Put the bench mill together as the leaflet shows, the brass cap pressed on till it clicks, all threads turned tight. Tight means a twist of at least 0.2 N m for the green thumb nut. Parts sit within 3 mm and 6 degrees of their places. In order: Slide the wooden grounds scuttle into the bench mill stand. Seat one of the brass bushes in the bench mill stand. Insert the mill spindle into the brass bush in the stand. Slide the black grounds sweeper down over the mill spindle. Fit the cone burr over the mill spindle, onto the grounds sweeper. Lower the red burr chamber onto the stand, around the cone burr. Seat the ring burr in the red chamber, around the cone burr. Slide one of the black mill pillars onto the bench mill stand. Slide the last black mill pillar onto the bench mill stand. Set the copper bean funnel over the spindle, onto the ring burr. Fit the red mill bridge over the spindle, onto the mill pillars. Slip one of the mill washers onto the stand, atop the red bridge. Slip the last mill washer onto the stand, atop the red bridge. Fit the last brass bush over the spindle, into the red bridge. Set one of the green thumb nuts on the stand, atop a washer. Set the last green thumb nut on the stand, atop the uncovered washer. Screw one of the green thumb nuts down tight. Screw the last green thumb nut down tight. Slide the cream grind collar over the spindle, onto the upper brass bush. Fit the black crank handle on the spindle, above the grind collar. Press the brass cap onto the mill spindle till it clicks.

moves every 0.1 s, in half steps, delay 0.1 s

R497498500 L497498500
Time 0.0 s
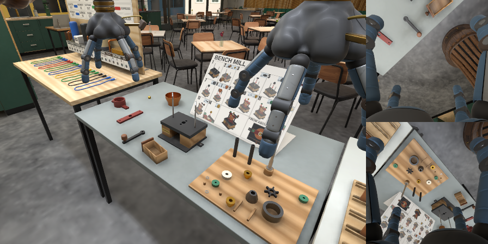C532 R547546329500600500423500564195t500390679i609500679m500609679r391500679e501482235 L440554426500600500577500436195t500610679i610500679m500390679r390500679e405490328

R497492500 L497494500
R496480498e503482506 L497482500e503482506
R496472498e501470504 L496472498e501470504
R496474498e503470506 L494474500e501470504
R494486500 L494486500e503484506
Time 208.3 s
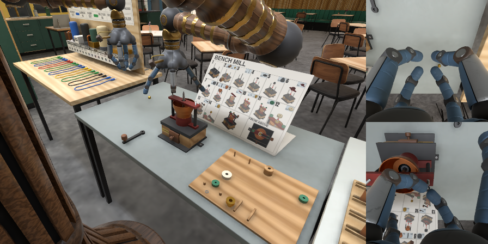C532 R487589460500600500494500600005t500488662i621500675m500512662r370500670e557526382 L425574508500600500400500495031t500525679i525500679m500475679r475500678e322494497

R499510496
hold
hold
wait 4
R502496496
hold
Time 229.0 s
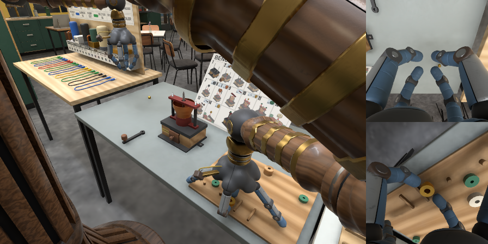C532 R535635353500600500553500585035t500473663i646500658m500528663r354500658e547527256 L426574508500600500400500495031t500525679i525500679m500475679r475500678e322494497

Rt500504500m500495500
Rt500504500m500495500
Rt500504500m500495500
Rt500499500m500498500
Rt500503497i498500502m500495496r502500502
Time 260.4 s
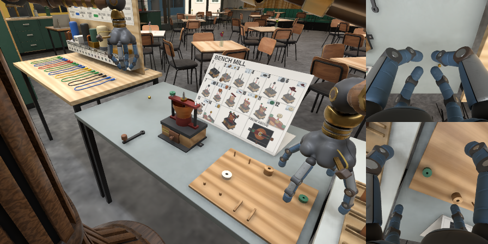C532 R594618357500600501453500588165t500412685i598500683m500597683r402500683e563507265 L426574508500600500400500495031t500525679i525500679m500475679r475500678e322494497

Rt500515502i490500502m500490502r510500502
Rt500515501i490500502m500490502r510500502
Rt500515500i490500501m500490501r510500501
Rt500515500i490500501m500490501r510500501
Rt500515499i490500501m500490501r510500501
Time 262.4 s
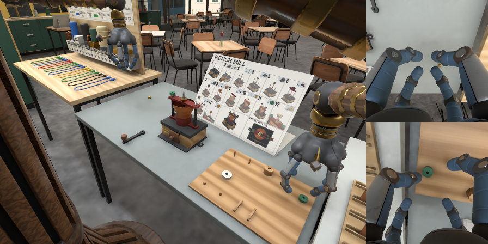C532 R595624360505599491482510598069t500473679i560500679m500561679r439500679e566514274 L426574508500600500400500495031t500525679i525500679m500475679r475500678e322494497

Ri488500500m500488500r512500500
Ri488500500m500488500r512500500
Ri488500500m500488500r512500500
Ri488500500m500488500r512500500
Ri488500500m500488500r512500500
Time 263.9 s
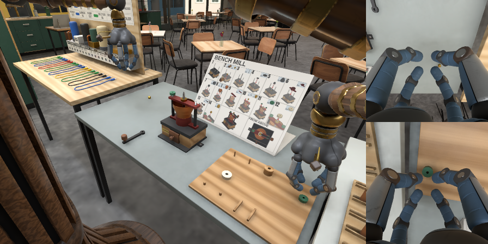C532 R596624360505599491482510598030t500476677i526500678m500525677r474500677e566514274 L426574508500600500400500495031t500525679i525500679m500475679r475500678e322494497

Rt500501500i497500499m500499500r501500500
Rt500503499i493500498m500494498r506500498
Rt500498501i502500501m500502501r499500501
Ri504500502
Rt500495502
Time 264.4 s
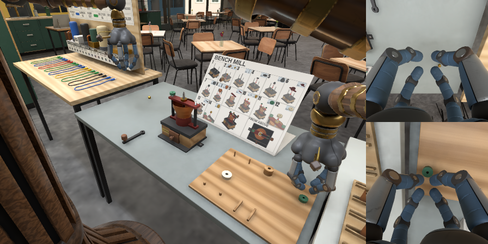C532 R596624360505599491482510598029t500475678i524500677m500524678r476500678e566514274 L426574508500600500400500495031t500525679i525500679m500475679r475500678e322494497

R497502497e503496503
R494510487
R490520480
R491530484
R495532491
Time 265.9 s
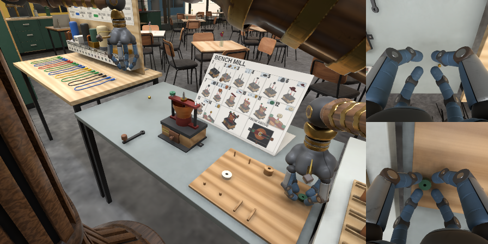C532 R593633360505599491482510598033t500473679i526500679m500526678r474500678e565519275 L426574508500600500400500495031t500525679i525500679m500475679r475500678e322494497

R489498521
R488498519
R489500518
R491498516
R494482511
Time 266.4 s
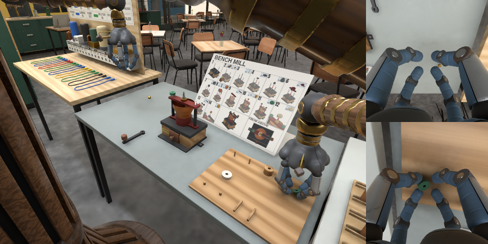C532 R590633365505599491482510598033t500473679i526500679m500526678r474500678e566520279 L426574508500600500400500495031t500525679i525500679m500475679r475500678e322494497

R496464504e510478499
R499454499
R500456497
R500472497
hold
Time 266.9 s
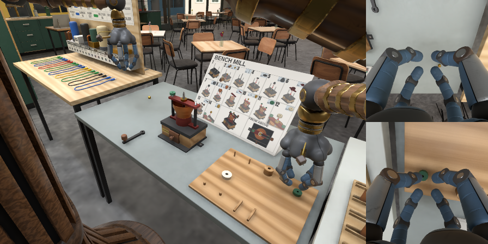C532 R590623366505599491482510598033t500473679i526500679m500526678r474500678e567515277 L426574508500600500400500495031t500525679i525500679m500475679r475500678e322494497

hold
hold
R499488499
R499480499
R499486499
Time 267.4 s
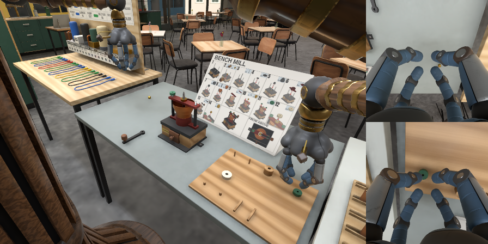C532 R590621366505599491482510598033t500473679i526500679m500526678r474500678e568514277 L426574508500600500400500495031t500525679i525500679m500475679r475500678e322494497

R499494499
R499498499
hold
Rt500499500i501500501r499500501
Rt500488504i517500506m500512504r483500506
Rt500464508i556500508m500539508r444500508
Rt500441506i596500492m500555507r403500492
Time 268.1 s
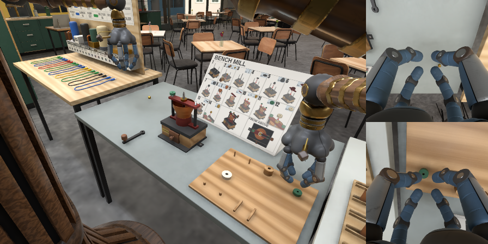C532 R590621366505599491482510598046t500466681i535500682m500532681r465500682e568514276 L426574508500600500400500495031t500525679i525500679m500475679r475500678e322494497

Rt500435497i595500478m500564497r405500478
Rt500457494m500550493
Rt500477493m500532492r474500484
Rt500489496i513500490m500515496r487500490
Ri509500492r491500492
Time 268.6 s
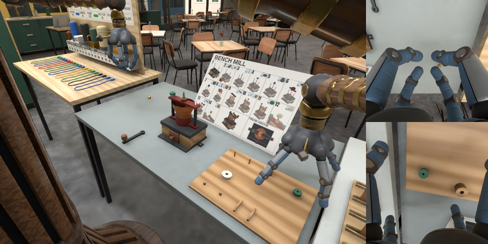C532 R590621366505599491482510598192t500395680i638500664m500607680r362500664e568514276 L426574508500600500400500495031t500525679i525500679m500475679r475500678e322494497

Rt500498499m500502498
Rt500512504m500491503
Rt500515505m500490503
Rt500515505m500490503
Rt500515504m500490503
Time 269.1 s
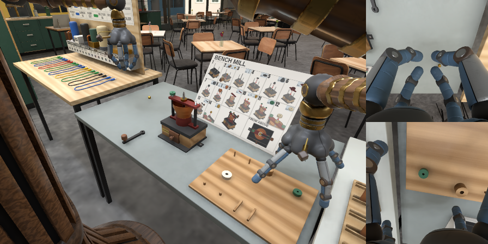C532 R590621366505599491482510598180t500403683i646500657m500602681r354500657e568514276 L426574508500600500400500495031t500525679i525500679m500475679r475500678e322494497

Rt500515503m500490502
Rt500515503m500490502
Rt500515502m500490502
Rt500515501m500490501
Rt500515500m500490501
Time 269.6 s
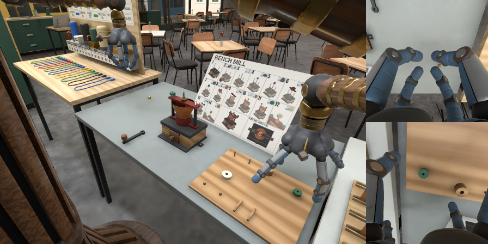C532 R590621366505599491482510598143t500425688i646500657m500588684r354500657e568514276 L426574508500600500400500495031t500525679i525500679m500475679r475500678e322494497

Rt500515500m500490501
Rt500515499m500490501
Rt500516498m500490500
R499498499500498500500t500515496m500502499
R499500499501484501500t500514484m500522494
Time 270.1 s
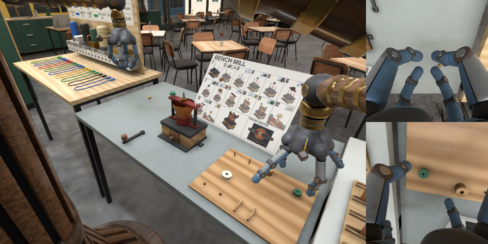C532 R590621366505599491482510598103t500450686i646500657m500573685r354500657e568514276 L426574508500600500400500495031t500525679i525500679m500475679r475500678e322494497

R500504497501464504500t500512480m500517494
R503508497503454506500t500509481m500508495
R501508499503450506500t500507490m500496497
R501508499504450504500t500501497m500491499e511478506
R501508499504450504500m500489500
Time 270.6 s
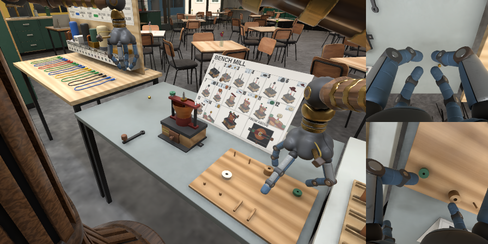C532 R590623366503600494447507584099t500467663i646500657m500586679r354500657e570509277 L426574508500600500400500495031t500525679i525500679m500475679r475500678e322494497

R502508496504450504500t500498501m500488500
R502508496504452504500m500488500
R500512497504452504500m500488500
R501514499505452503500t500499503m500488500
R501518499504456502500t500495506m500488500
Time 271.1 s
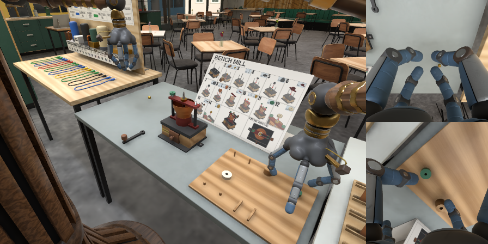C532 R591626366501600498414502550084t500465664i646500657m500569679r354500657e571505277 L426574508500600500400500495031t500525679i525500679m500475679r475500678e322494497

R500524497503464500500m500488500
R500520497503478500500m500488500
Rm500488500
R499500499500498500500m500488497
Rm500488492
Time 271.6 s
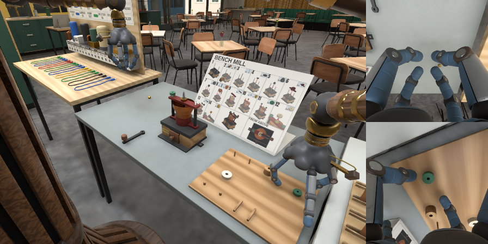C532 R591630365500600501404500529071t500461670i646500657m500551679r354500657e571505278 L426574508500600500400500495031t500525679i525500679m500475679r475500678e322494497

Rm500489490
Rm500489487
Rt500501500m500499500
Rt500506496i497500503m500496500r502500502
Rt500502497i500500501m500497496r499500500
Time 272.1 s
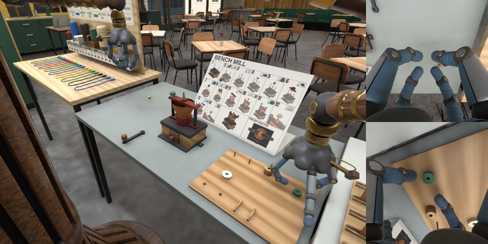C532 R591630366500600500404500529057t500461670i646500657m500537668r354500657e571505278 L426574508500600500400500495031t500525679i525500679m500475679r475500678e322494497

Rt500504494m500496494
Rm500498495
Rt500503497m500497499
R499494499500502500500
R500478497500510500500t500502499i502500498e504488502
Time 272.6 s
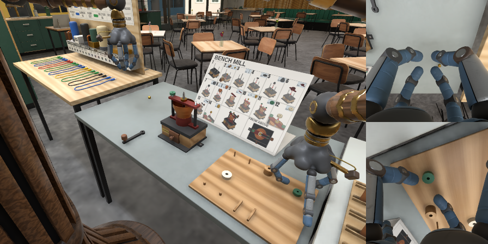C532 R591630366500600500404500529046t500467663i644500660m500532663r353500657e571505278 L426574508500600500400500495031t500525679i525500679m500475679r475500678e322494497

R499466496500522500500t500503500e502482493
R499468496500538500500
R499478493500548500500t500500499i502500498m500495497r501500501
R500486492500552500500t500505496i498500501m500490494r505500504
R500490494501554501500t500501500i504500496m500501500r501500500
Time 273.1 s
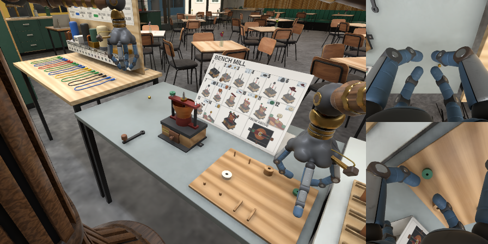C532 R592624364500600500418500558039t500469663i643500660m500528662r354500657e569505274 L426574508500600500400500495031t500525679i525500679m500475679r475500678e322494497

R500492494500554500500i505500496m500504502
R500496494500552500500i503500497
R499506493500548500500i505500496r498500499
R499520493500540500500i502500498e490528501
R497534497500522500500e495526510
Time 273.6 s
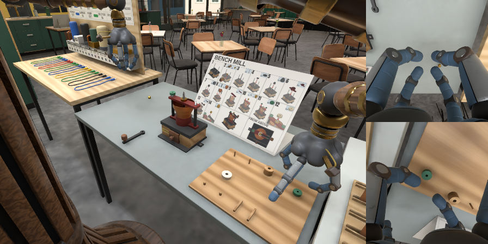C532 R592624363500600500456500590039t500471663i644500659m500530662r353500657e565512271 L426574508500600500400500495031t500525679i525500679m500475679r475500678e322494497

R499540499e499524514
R499526499
hold
hold
R499498499
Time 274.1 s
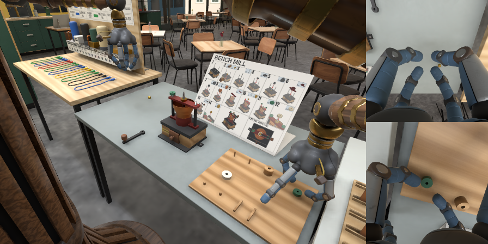C532 R592630363500600500461500592040t500471663i646500658m500530662r354500658e565515272 L426574508500600500400500495031t500525679i525500679m500475679r475500678e322495497

R499504499
R500518500
R499532501
R499534501
R499526499
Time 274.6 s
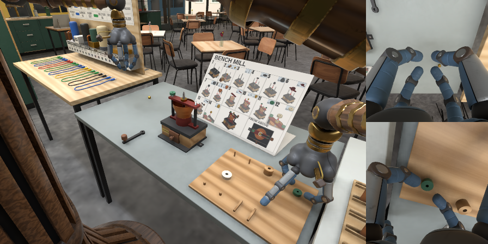C532 R592635363500600500461500592040t500471663i646500658m500530662r354500658e564519274 L426574508500600500400500495031t500525679i525500679m500475679r475500678e322495497

hold
hold
R499498499t500501500
Rt500505500m500496501
hold
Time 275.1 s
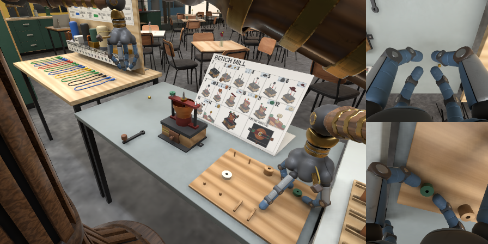C532 R592638363500600500461500592039t500471663i646500658m500530662r354500658e564519274 L426574508500600500400500495031t500525679i525500679m500475679r475500678e322495497

Rt500505500m500495500
Rt500505500m500494500
Rt500505500m500494500
Rt500505500m500495500
Rt500501499m500499499
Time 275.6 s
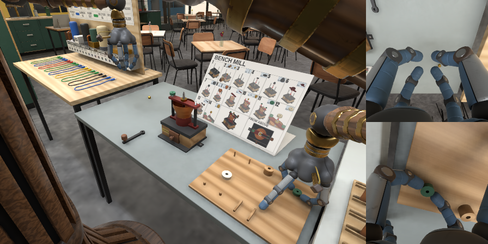C532 R592638363500600500461500592024t500479663i646500658m500523664r354500658e564519274 L426574508500600500400500495031t500525679i525500679m500475679r475500678e322495497

Rt500504497i497500502m500493495r502500501
Rt500507494i493500506m500488491r506500505
Rt500509493i492500506m500485489r508500506
Ri492500506m500486491r508500506
Rt500509494i492500506m499487492r508500506
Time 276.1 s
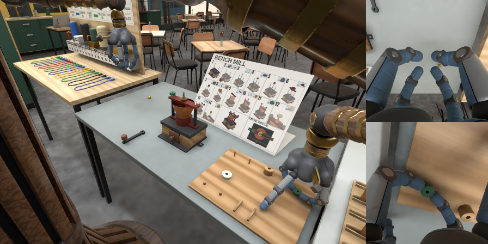C532 R592638363500600500461500592020t500480662i639500663m501520661r360500663e564519274 L426574508500600500400500495031t500525679i525500679m500475679r475500678e322495497

Ri492500505r508500506
Ri492500505r508500505
Ri492500505r508500505
R500486500i492500505r508500505
R500464500i492500505r508500505
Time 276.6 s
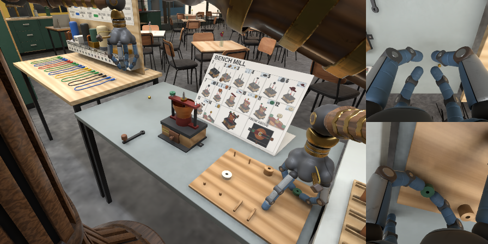C532 R592637363499600500461500592020t500481662i631500669m501520662r372500671e564519274 L426574508500600500400500495031t500525679i525500679m500475679r475500678e322495497

R497436500i492500505r509500505
R494414500i492500504m498487492
R478418517500502500500i491500504e514458498
R455438543500506500500r503500501e519476518
R439454560500508500500
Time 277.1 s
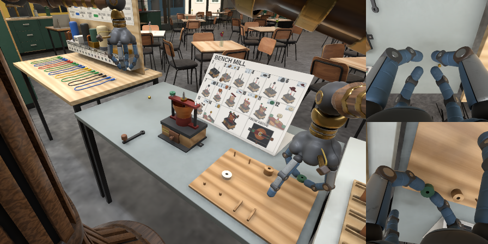C532 R589619366501600501462500593020t500481662i617500676m500520662r382500676e567510272 L426573508500600500400500495031t500525679i525500679m500475679r475500678e322494497

R431462567499508501500
R430464568499508501500
R428466567500508500500
R428466567501508501500e521512559
R430466566501508501500
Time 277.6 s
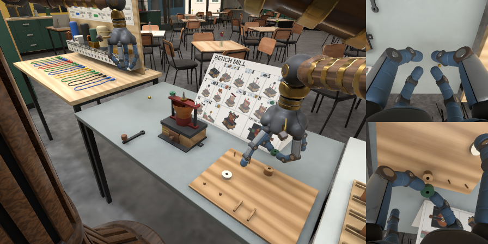C532 R571609384501600500470500595020t500481662i616500677m500520662r384500677e572512284 L426574508500600500400500495031t500525679i525500679m500475679r475500678e322494497

R430466566500508500500
R431466567500508500500
R431466567501508501500
R430466566501508501500e514512581
R430466566500508500500
